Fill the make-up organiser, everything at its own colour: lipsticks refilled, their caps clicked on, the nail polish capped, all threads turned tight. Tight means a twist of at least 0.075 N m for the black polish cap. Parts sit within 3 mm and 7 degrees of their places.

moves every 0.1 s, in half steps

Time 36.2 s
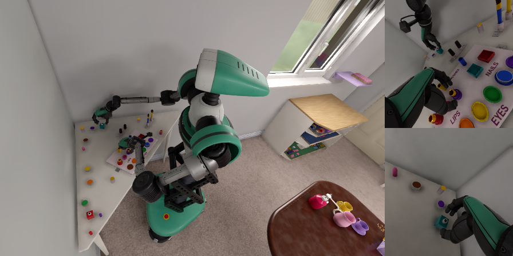C545 R389743466498600499400498494041t515519624i524575625m506575625r490540566l479539559e496682488 L448742416497600501576503435039t515481625i523426625m507426625r490460565l478460558e491667323

R500526498500498500500t500504500i500496500m500497500 L471460461500486500500e496476471
R500520498t500505500i500495500m500496500 L458472438500478500500l500501501e502478464
R500512500t500505500m500496500 L447484421500472498500e508484461
Rt500504500i500495500m500496500 L442492414500470498500e512488462
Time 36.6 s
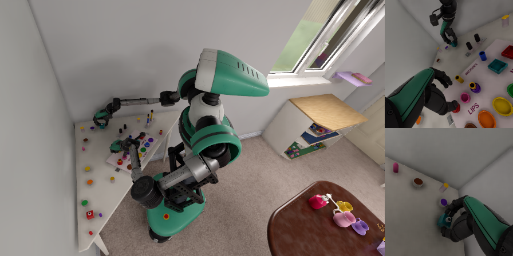C545 R389747466498600498400498493032t515524624i524570625m506571625r490540566l479539559e496683486 L438737403498600501586502448041t515481625i523426625m507426625r490460566l478461559e491663316

Rt500504500i500495500m500496500 L441496414500470498500e511490468
R500500500t500504500i500495500m500496500 L441498414500470500500e510490471
Rt500504500i500495500m500496500 L442500414500470500500
Rt500499500i499500500m500496500 L442502414500468498500
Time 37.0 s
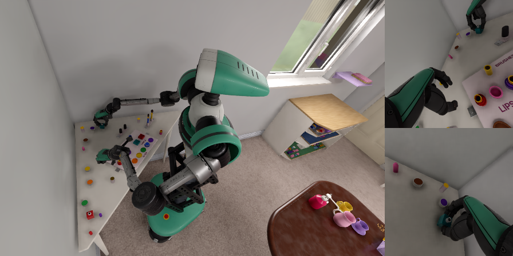C545 R389747466498600498400498493025t515526625i524566626m506567625r490540566l479539559e496683486 L426737385498600501595502468041t515481625i523426625m507426625r490460566l478461560e494661310

R500494500t500502500i499498500m501500500 L442506414498468498500
R504478499500498500500t500507498i499497499m500499499r500500498l500500499 L442514416498470500500
R513458495500494500500r500500497l500500497 L445522421498472500500
R533444487500484500500t501508498i500496499m500497499 L452534428500474500500e496504509
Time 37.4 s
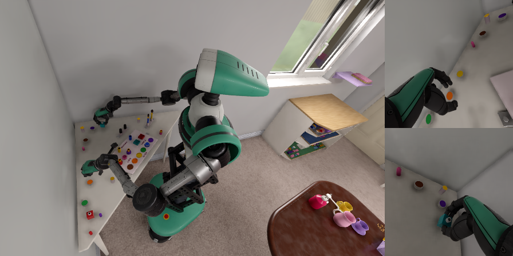C545 R390743465498600499400498491025t515527624i524566626m506567625r490540565l479539558e497682489 L415740369499600500599501487041t515481625i523426625m507426625r490460566l478461560e495661308

R556438477500472500500t501506499r500500497 L463540443500478500500
R569448474500466500500r500500497l501501498 L478538467
R576462471498462498500i499495499l501501498 L493530486500496502500
R578476469498460498500 L498516498
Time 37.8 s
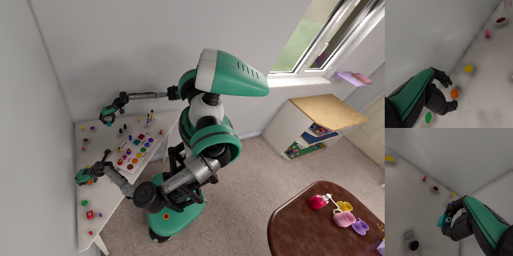C545 R404732460498600499405497469024t515526624i524565626m507567625r490540561l479540555e506679500 L409748361500600500600500497041t515481625i523426625m507425625r490460566l478461560e494663311

R578484469498460498500i499496499r500501498l500501498
R576492469498462498500 L500500500
R576496467498462498500
R576500467500462500500
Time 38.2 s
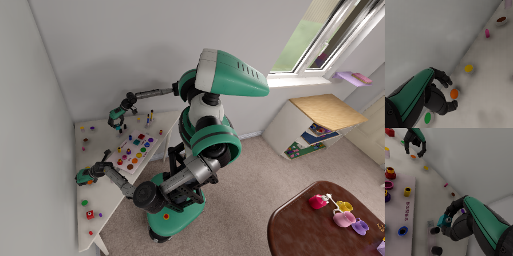C545 R422730452499600498419498441024t515526624i524565626m507566625r490541559l479541553e514673508 L409748361499600500600501497041t515481625i523426625m507425625r490460566l478461560e494664312

R576500469500460500500
R578502469498460498500
R578504469498462498500
R576508469498462500500
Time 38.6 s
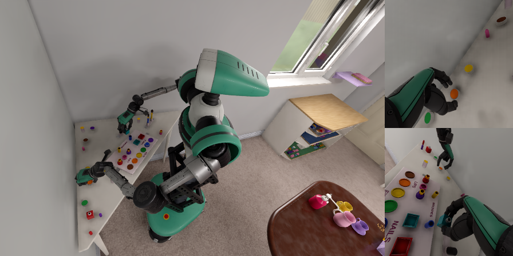C545 R438731446499600498439498421024t515526624i524565626m507566625r490541559l479541553e518667514 L409748361499600500600501497041t515481625i523426625m507425625r490460566l478461560e494664312

R576512469498462500500
R574518471500462500500
R565524475500468500500
R547530481498478498500
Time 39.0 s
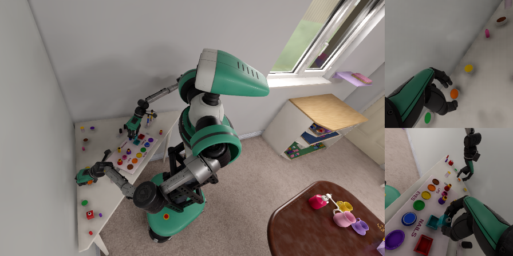C545 R453735440499600498461498408024t515526624i524565626m507566625r490541559l479541553e521663517 L409748361499600500600501497041t515481625i523426625m507425625r490460566l478461560e494664312

R527532489498486498500
R511522496
R502508500
R500502500
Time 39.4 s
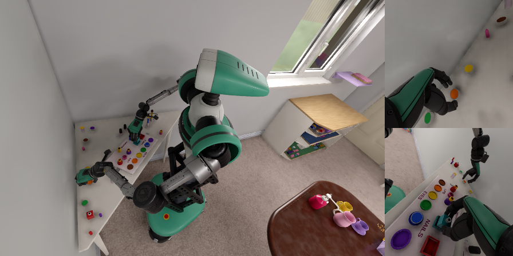C545 R455739439500600497465497407024t515526624i524565626m507566625r490541559l479541553e521665516 L409748361499600500600501497041t515481625i523426625m507425625r490460566l478461560e494664312

hold
hold
Rt502507499r500501499
hold
hold
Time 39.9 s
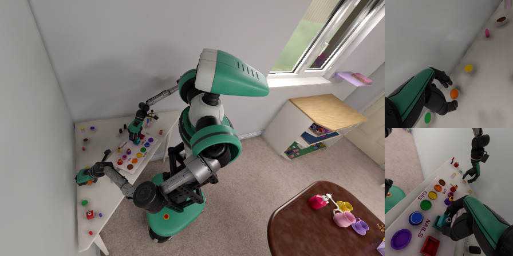C545 R455739439500600497464497407024t516526625i524565626m507566625r490542559l479541553e521665516 L409748361499600500600501497041t515481625i523426625m507425625r490460566l478461560e494664312

R500500500500502500500
R500502498496506497500
R498504498495508497500
R498508500496506497500
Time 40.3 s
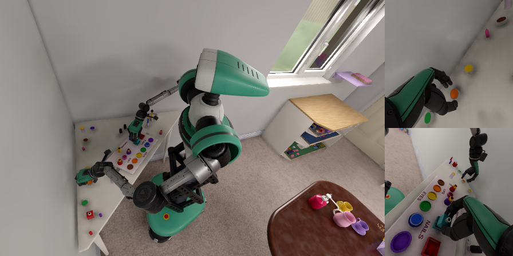C545 R455740439501600495461496408024t516526625i524565626m507566625r490542559l479541553e522666515 L409748361499600500600501497041t515481625i523426625m507425625r490460566l478461560e494664312

R500510500
R502510500
R502510500
R500512500
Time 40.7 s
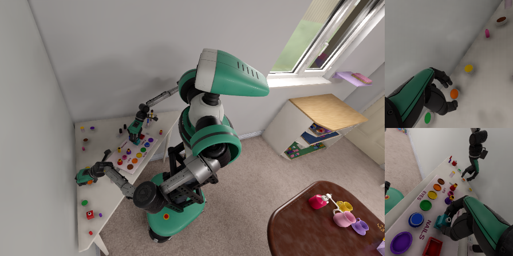C545 R455742439501600495460496408024t516526625i524565626m507566625r490542559l479541553e522667515 L409748361499600500600501497041t515481625i523426625m507425625r490460566l478461560e494664312

R500512500
R500510500t500504499i500498499m500499499
R500506500t500501500i500499500m500499500
Rt500499500i500501500m500501500
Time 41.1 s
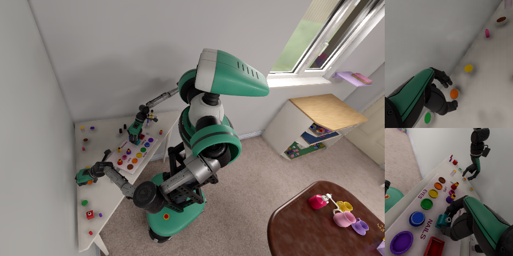C545 R455744439501600495460496408025t516526625i524566625m507567625r490542559l479541553e522668514 L409748361499600500600501497041t515481625i523426625m507425625r490460566l478461560e494664312

R500500500t500498500i500502500m500502500
Rt500498500i500502500m500503500
Rt500497500i500503500m500503500
R500500500t500496500i500506500m500505500r500500502l500500502
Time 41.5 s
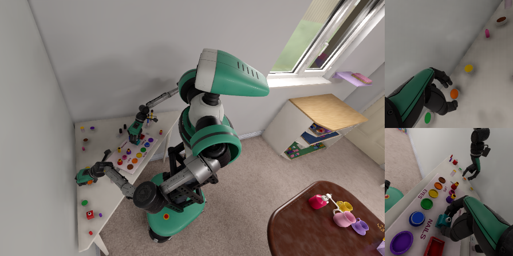C545 R455744439501600495460496408030t516524625i524568626m507569625r490542559l479541553e522668514 L409748361499600500600501497041t515481625i523426625m507425625r490460566l478461560e494664312

Rm500503500r500499505l500499504
Ri500503500
R500492500t500498500i500502500m500502501r500499504l501498503 L500502500
R500476500i500502500l500499503 L500510500
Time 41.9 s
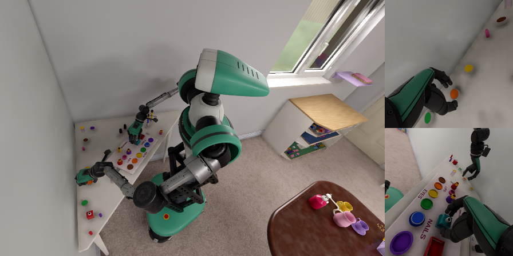C545 R455744439501600495460496408037t516520625i524573626m507573625r490541564l479540557e522668514 L409749361499600500600501497041t515481625i523426625m507425625r490460566l478461560e494664312

R492462498500504500500m500502500r500500502l500500502 L502516502
R474458497500512500500r500500502 L502518502
R454466494500522500500 L500514500t500494500i500505500m500504500
R436478493502532498500 L500510500m500505500
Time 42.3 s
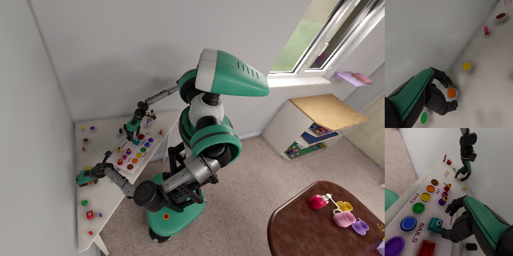C545 R450736438501600495453496412040t515520625i524575626m507575625r490541566l478539559e521667515 L409752361499600500600501497039t515481625i523426625m507426625r490460566l478461560e494665314

R426486493502536498500 L500508500i500505500
R422492492502538500500 Lt500495500i500505500m500505500
R422494492502538500500 Lt499495500i500505500m500505500
R422496490502538500500 Lt499495500i500505500m500505500
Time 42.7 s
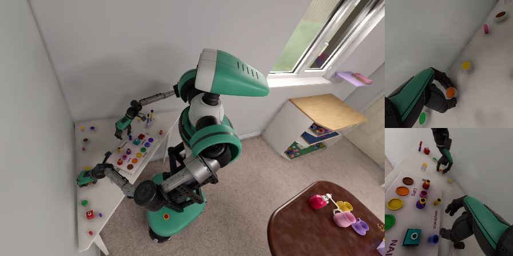C545 R436734437501600496433498426040t515520625i524575626m507575625r490541566l478539559e516676507 L409753361499600500600501497027t516474625i523432626m507432625r490460566l478461560e494666314

R422498490502538500500 Lt500500499i500501500m500505500
R424500492502538500500 Lt501497499i500501499m500501499r500499499
R424498492502538500500 L500492500r500499498l501500499
R422498492502540500500 L504478503m499499499l501500498
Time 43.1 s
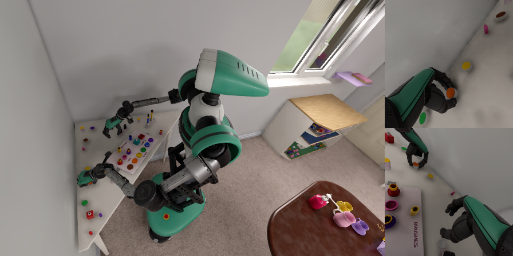C545 R417734435501600496413499450040t515520625i524575626m507575625r490541566l478539559e508683495 L410753361499600500600501497026t515474625i524434625m507434625r490460565l478461559e494666314

R422500490502540500500 L514460511i500501500r500500498
R424500490502538500500 L533448527500504500500
R424502492504538501500 L552446544498506500500e506482471
R422506492504538501500 L570456558498506498500e507488477
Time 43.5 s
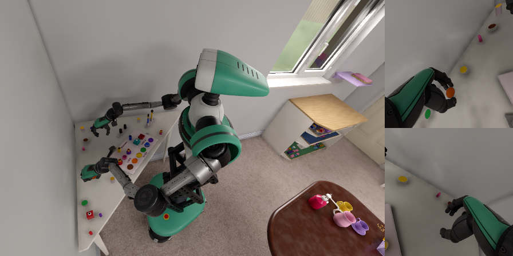C545 R401734433501600497403500477040t515520625i524575626m507575625r490541566l478539559e498687482 L416743366499600500600501495026t515474624i524433625m506433625r490460564l479461558e496663308

R422512492502538502500 L580470566500508498500e509500486
R422516492502538502500 L582482566500508498500e511508494
R424524492504538503500 L584490569500508500500e509514504
R426534493504536501500 L584496569500508500500e506518511
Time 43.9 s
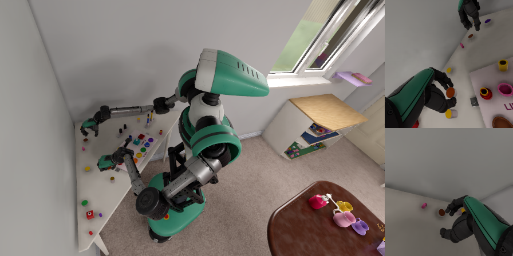C545 R384737432500600497400500505040t515520625i524575626m507575625r490541566l478539559e487684466 L433738380499600500600501490026t515474624i524433625m506433625r490460564l479461558e498664307

R440544493502530500500 L584502569500510498500e505522517
R466544497502518502500 L583508571500510498500e503526523
R488536499502508502500 L582512568500508500500e502528529
L580520566500508500500
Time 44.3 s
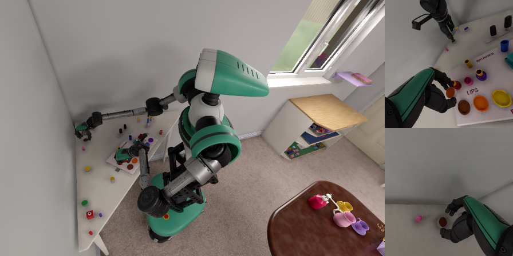C545 R375746430500600498402501519040t515520625i524575626m507575625r490541566l478539559e478679455 L450740395499600500599501484026t515474624i524433625m506433625r490460564l479461558e499669311

R500504502 L568526555500506500500
L546532536500504498500
L523532517
L505520505t499497500
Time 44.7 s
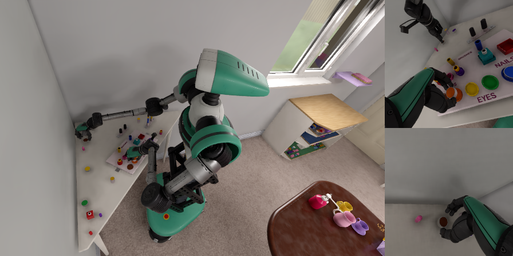C545 R375747431500600498402500520040t515520625i524575626m507575625r490541566l478539559e478678455 L461746403500600500598500481026t515474624i524433625m506433625r490460564l479461558e501675317

L500508502
hold
hold
hold
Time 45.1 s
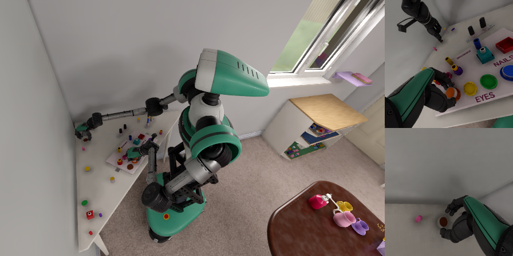C545 R375747431500600498402500519040t515520625i524575626m507575625r490541566l478539559e478678455 L461747403500600500598500480025t514473625i524433625m506433625r490460564l479461558e501676317

hold
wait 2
L502502498502500500500
L502504498502500498500
L502508500
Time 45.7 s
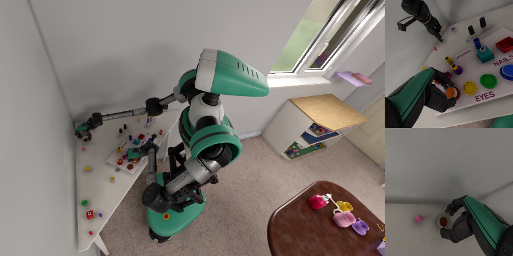C545 R375747431500600498402500519040t515520625i524575626m507575625r490541566l478539559e478678455 L461747403500600501598500481025t514473625i524433625m506433625r490460564l479461558e501676316

L500510502
L502510502
L502506500
hold
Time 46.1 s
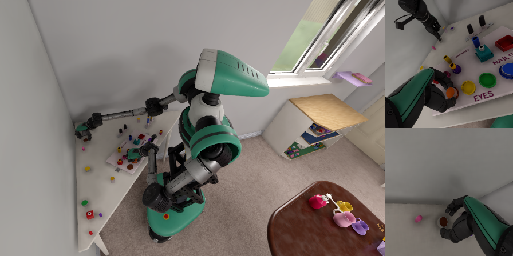C545 R375747431500600498402500519040t515520625i524575626m507575625r490541566l478539559e478678455 L461749403501600502598500480025t514473625i524433625m506433625r490460564l479461558e502676317

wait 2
L498498500t501498499
Lt500499500i500501500
L500498500t500501500i500499500m500499500
Lt500502500i500498500m500498500
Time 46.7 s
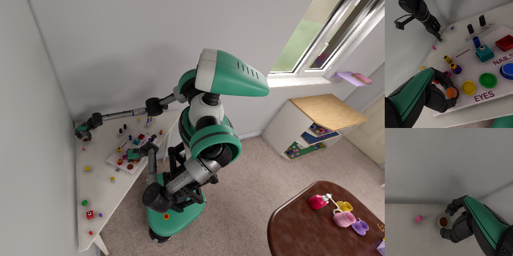C545 R375747431500600498402500519040t515520625i524575626m507575625r490541566l478539559e478678455 L461749403501600501598500480026t514474625i524433626m506433625r490460564l479461558e502676317

Lt500502500i500497500m500497500
L500496500t500499500i500499500m500499500
L498480498t500505500i500496500m500495500r500500501l500500501e493490494
L495466493500496500500t500506500i500495500m500494500r500500502e490484490
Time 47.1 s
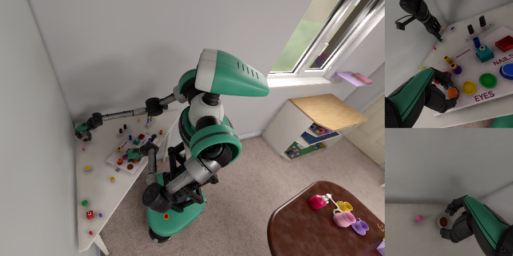C545 R375747431500600498402500519040t515520625i524575626m507575625r490541566l478539559e478678455 L461747403501600501598500481030t514475625i524430626m506430625r490460564l479461558e501676317

L486462479500484502500m500495500l500500502
L474468460500472502500
R500506500 L468476448500466502500
R500514500 L465484445502464502500
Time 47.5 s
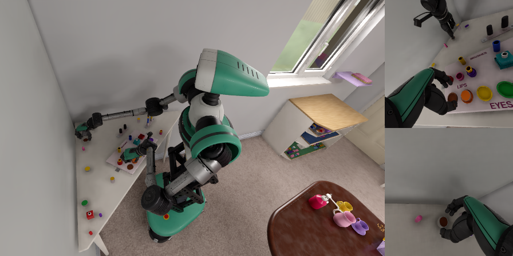C545 R375747431500600498402500519040t515520625i524575626m507575625r490541566l478539559e478678455 L456741396499600502600501498041t514481625i524426626m506425625r490460566l479461560e501674313

R500518498 L465490445501462504500
R500516498t500504500i500496500m500497500 L463492443499462504500e504496491
R500512500t500506500i500494500m500495500 L465494445500462502500e501496494
R500508500i500494500 L465496445500462502500e501498494
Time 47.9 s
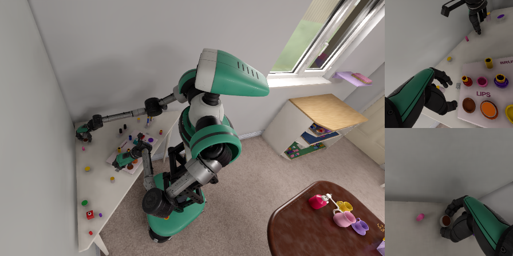C545 R375751431500600498402500519035t516522625i524572626m507572625r490541566l478539559e477677453 L448739384496600502597503525041t514481625i524426626m506425625r490460566l479461560e503673311

R500504500t499505500i500494500m500495500 L465500444502462502500
Rt499505500i500494500m500495500 L465498445501464504500
Rt500505500i500494500m500495500 L465500445502464502500
Rt500501500i500499500m500495500 L465500445502462502500
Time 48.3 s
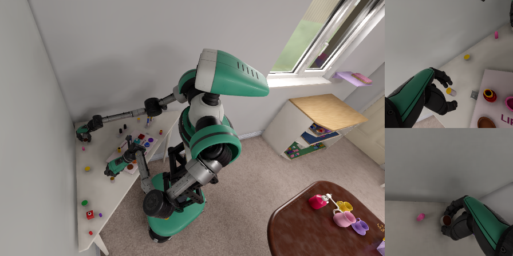C545 R375751430500600498402500519025t515526625i524566626m507567625r490541566l478539559e477677453 L440739373494600502586504550041t514481625i524426626m506425625r490460566l479461560e504674310

Rt501504499i499497499m500499500 L465500445502462502500
R500498500r500500499l501500499 L465498445501462504500
R502482498r500500498 L465498445501464504500e493496505
R509462496500498500500t500504499l500500498 L465500445502464502500e491494506
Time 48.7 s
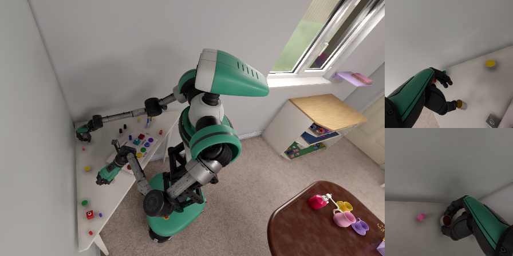C545 R375750430500600498402500520025t515526625i524566626m507567626r490541565l479539559e477678453 L432739361491600501569505572041t514481625i524426626m506425625r490460566l479461560e503674311

R528442485500494500500 L465500445504462503500e490496508
R552434474500490500500 L465502445504462503500
R575440465500486500500 L465504445504462503500
R589452457500484498500 L465506445504464503500
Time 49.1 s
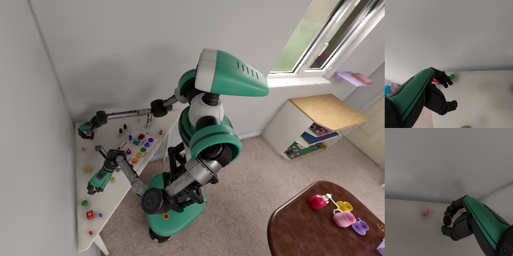C545 R385737426499600499401499513025t515526625i524566626m507567626r490541564l478539557e487686461 L424739349490599501547504588041t514481625i524426626m506425625r490460566l479461560e501674313

R596470453500482498500 L465510444503464505500
R599482449500480498500 L465512445503464505500
R601494450498480498500 L468520448504464503500
R601498450498480498500 L471524455504468503500
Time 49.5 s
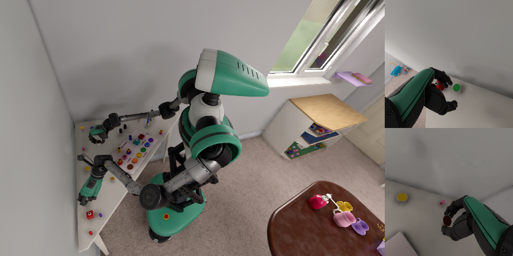C545 R405733416499600499400499500025t515526625i524566626m507567626r490541564l478539557e500692467 L417742337487599501522502598041t514481625i524426626m506425625r490460566l479461560e498674318

R603502450500482498500 L480530467502478502500
R601502450500482500500 L489530483502488502500
R601502448500480498500 L497520493
R601504450500480498500e544508515
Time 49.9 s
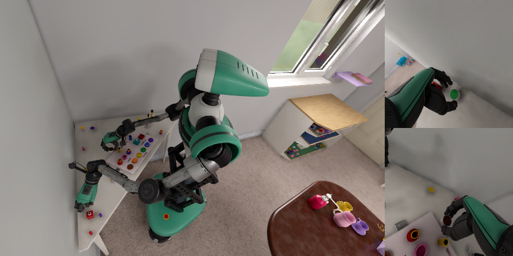C545 R427733406499600499401499486025t515526625i524566626m507567626r490541564l478539557e511696470 L414748333486599501511501599041t514481625i524426626m506425625r490460566l479461560e497674323

R601508450500480498500e542506513
R598516451500482500500e545506510
R593528454498482500500
R584540459498484498500
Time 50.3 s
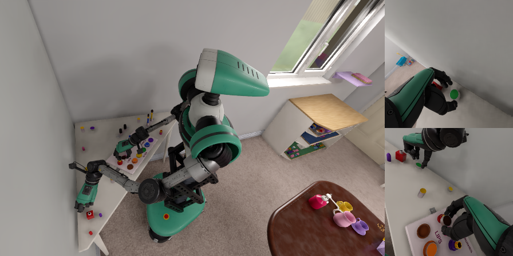C545 R447736395499600499404499473025t515526625i524566626m507567626r490541564l478539557e521697472 L414748333485599501511501599041t514481625i524426626m506425625r490460566l479461560e497674323

R557544471500490498500
R528542485500494500500
R509530496
R502514500
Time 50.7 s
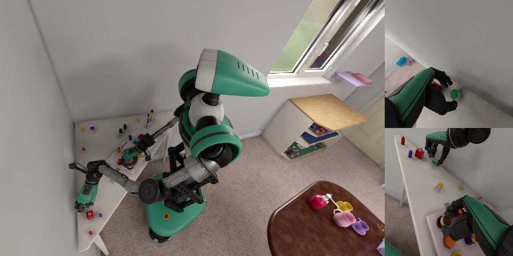C545 R455745391500600499405499468025t515526625i524566626m507567626r490541564l478539557e525698472 L414748333485599501511501599041t514481625i524426626m506425625r490460566l479461560e497674323

hold
hold
hold
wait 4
R500502500502500502500
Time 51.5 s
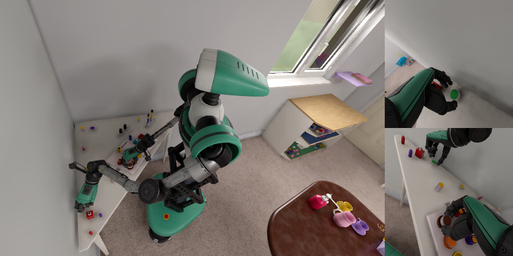C545 R455745391500600499405499468025t515526625i524566626m507567626r490541564l478539557e525698472 L414748333485599501511501599041t514481625i524426626m506425625r490460566l479461560e497674323

R500504498
R500508498502500502500
R500510500
R502510500
